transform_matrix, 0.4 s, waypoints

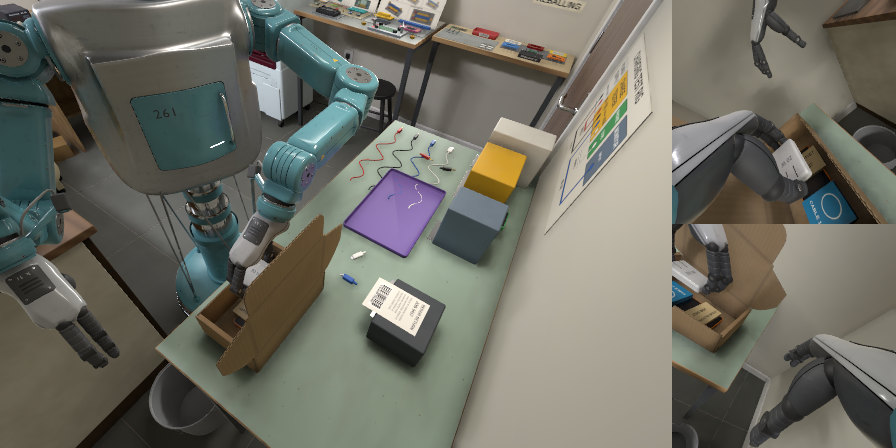R 518 -279 152, 0 0 -100, 97 24 0, 96, tips 15 -12 123, 21 106 124, 4 106 125. L 533 -23 118, -1 1 -100, -44 90 1, 57, tips 15 -11 124, 21 -82 125, 4 -83 125. Base. Camera 876 -109 644, -53 41 -74, 55 83 7
right matrix: -0.245 0.970 -0.001 0.518 0.970 0.245 -0.003 -0.279 -0.003 -0.002 -1.000 0.152; gripper: 0.096; thumb: 0.015 -0.012 0.123; index: 0.021 0.106 0.124; middle: 0.004 0.106 0.125
left matrix: -0.899 -0.437 -0.011 0.533 -0.437 0.899 0.009 -0.023 0.006 0.013 -1.000 0.118; gripper: 0.057; thumb: 0.015 -0.011 0.124; index: 0.021 -0.082 0.125; middle: 0.004 -0.083 0.125
base: 0.000 0.000 0.000

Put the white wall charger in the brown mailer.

right matrix: -0.245 0.969 -0.002 0.518 0.969 0.245 -0.002 -0.279 -0.002 -0.002 -1.000 0.152
left matrix: -0.914 -0.406 -0.008 0.558 -0.406 0.914 0.001 -0.045 0.006 0.004 -1.000 0.076; gripper: 0.042; thumb: 0.016 -0.027 0.122; index: 0.021 -0.072 0.124; middle: 0.004 -0.076 0.124
